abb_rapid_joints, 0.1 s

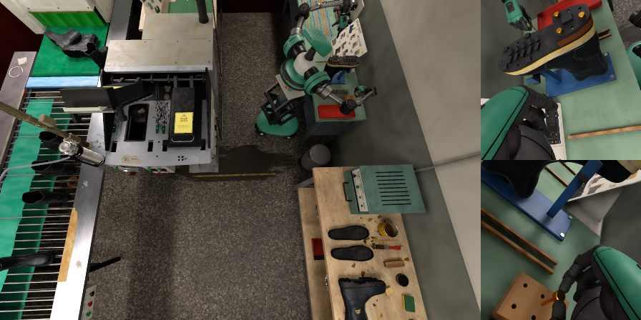R joints 100 70 -100 87 125 -61 -64, 520 -316 897, 0 1 -100, 35 94 1, 3, tips 18 34 106, 18 59 108, 6 44 67, -10 42 59, -22 40 54. L joints 126 53 -97 84 124 -94 -53, 492 240 1125, -1 24 -97, -2 97 24, 71, tips 15 12 123, 15 -104 124, 6 -43 74, -10 -40 66, -21 -39 59. Torso joints 228. Base. Camera -930 -908 2448, 11 25 -96, 93 -38 1
T_ROB_R: MoveAbsJ [99.6,70.0,-100.4,87.1,124.5,-60.9,-64.2], vmax, fine, tool0;
T_ROB_R: g_MoveTo 2.8;
T_ROB_R: Set_thumb [17.7,33.5,106.3];
T_ROB_R: Set_index [18.4,58.5,107.9];
T_ROB_R: Set_middle [6.3,44.1,66.9];
T_ROB_R: Set_ring [-9.7,42.0,59.2];
T_ROB_R: Set_little [-21.6,40.2,53.9];
T_ROB_L: MoveAbsJ [125.9,53.1,-96.5,83.9,124.5,-94.1,-53.1], vmax, fine, tool0;
T_ROB_L: g_MoveTo 70.8;
T_ROB_L: Set_thumb [14.9,12.0,122.9];
T_ROB_L: Set_index [15.1,-104.1,124.2];
T_ROB_L: Set_middle [6.1,-43.5,74.5];
T_ROB_L: Set_ring [-9.9,-39.9,65.7];
T_ROB_L: Set_little [-21.2,-39.0,59.3];
Set_torso [228.3];
Set_base [0.0,0.0,0.0];

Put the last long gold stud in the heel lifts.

T_ROB_R: MoveAbsJ [106.6,71.5,-103.0,95.7,122.3,-60.7,-55.3], vmax, fine, tool0;
T_ROB_R: g_MoveTo 0.0;
T_ROB_R: Set_thumb [17.7,34.9,105.1];
T_ROB_R: Set_index [18.8,56.1,106.7];
T_ROB_R: Set_middle [6.2,44.2,67.1];
T_ROB_R: Set_little [-21.3,40.2,54.0];
T_ROB_L: Set_thumb [14.8,12.2,122.9];
T_ROB_L: Set_index [15.8,-105.3,123.9];
T_ROB_L: Set_middle [6.0,-43.5,74.4];
T_ROB_L: Set_ring [-10.0,-40.0,65.9];
T_ROB_L: Set_little [-21.0,-39.6,58.5];
Set_base [0.0,0.1,0.0];
